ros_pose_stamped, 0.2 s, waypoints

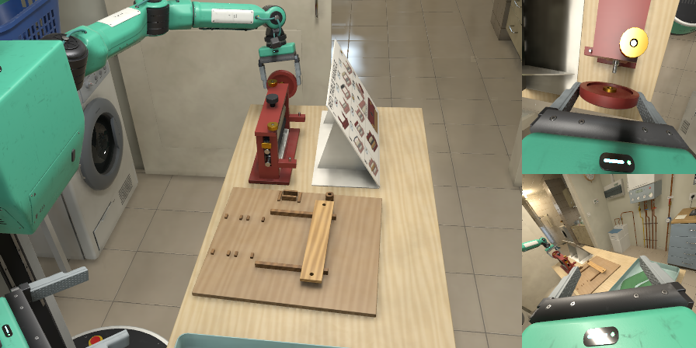R 430 -425 446, 69 71 -16, 70 -70 -11, 110. L 518 748 150, 13 -24 -96, -99 2 -14, 99. Base. Camera 737 -846 984, -15 79 -60, 99 14 -7
right_pose: {position: {x: 0.4300, y: -0.4253, z: 0.4459}, orientation: {x: -0.718, y: -0.257, z: -0.580, w: 0.286}}
right_gripper: {position: 0.1100}
left_pose: {position: {x: 0.5179, y: 0.7484, z: 0.1501}, orientation: {x: 0.686, y: -0.714, z: 0.132, w: 0.037}}
left_gripper: {position: 0.0994}
base: {forward: 0.0000, left: 0.0000, turn_left: 0.000}

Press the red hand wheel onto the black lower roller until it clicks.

right_pose: {position: {x: 0.4298, y: -0.4254, z: 0.4458}, orientation: {x: -0.718, y: -0.257, z: -0.581, w: 0.286}}
left_pose: {position: {x: 0.5168, y: 0.7486, z: 0.1098}, orientation: {x: 0.686, y: -0.714, z: 0.132, w: 0.035}}
left_gripper: {position: 0.0880}
base: {forward: 0.0000, left: -0.0002, turn_left: 0.000}
